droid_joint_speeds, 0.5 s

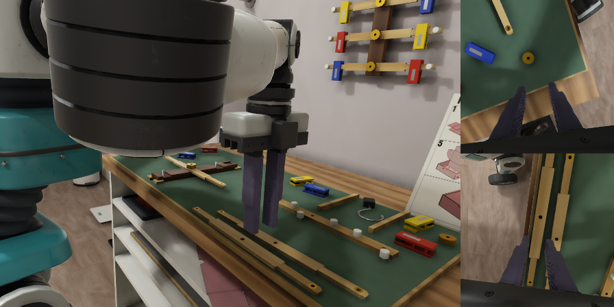R joints 112 120 -110 142 -97 98 -53, 206 -421 67, 0 0 -100, 97 -24 0, 27. L joints 112 41 -115 100 105 -78 115, 469 209 112, 0 1 -100, -88 47 1, 38. Torso joints 341. Base. Camera -180 -663 279, 76 61 -23, 63 -78 4

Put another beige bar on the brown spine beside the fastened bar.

[-0.11, 0.00, -0.27, -0.04, -0.26, -0.28, -0.01, 0.79, 0.00, 0.00, 0.00, 0.00, 0.00, 0.00, 0.00, 0.70, 0.001, 0.000, 0.000, 0.000]
